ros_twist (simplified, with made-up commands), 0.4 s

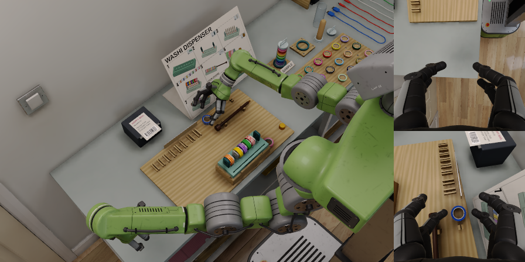R 649 10 86, 10 67 -74, 99 -15 1, 99, tips 18 -69 146, 18 45 147, -18 33 147, -18 -33 147. L 406 533 207, 9 -24 -97, -100 -1 -9, 49, tips 18 33 146, 18 -33 147, -18 -66 146, -18 46 147. Base. Camera -86 640 1462, 42 -33 -84, -68 -74 -5

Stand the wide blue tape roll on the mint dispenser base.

right_twist: {linear: {x: 0.018, y: -0.006, z: -0.018}, angular: {x: 0.14, y: -0.02, z: -0.01}}
right_gripper: {position: 0.099}
right_thumb: {thumb_x: 0.000, thumb_y: 0.000, thumb_z: 0.000}
right_index: {index_x: 0.000, index_y: 0.000, index_z: 0.000}
right_middle: {middle_x: 0.000, middle_y: 0.000, middle_z: 0.000}
right_ring: {ring_x: 0.000, ring_y: 0.000, ring_z: 0.000}
left_twist: {linear: {x: -0.001, y: 0.001, z: 0.000}, angular: {x: 0.00, y: 0.00, z: 0.00}}
left_gripper: {position: 0.049}
left_thumb: {thumb_x: 0.000, thumb_y: 0.000, thumb_z: 0.000}
left_index: {index_x: 0.000, index_y: 0.000, index_z: 0.000}
left_middle: {middle_x: 0.000, middle_y: 0.000, middle_z: 0.000}
left_ring: {ring_x: 0.000, ring_y: 0.000, ring_z: 0.000}
cmd_vel: {linear: {x: 0.000, y: 0.000}, angular: {z: 0.000}}
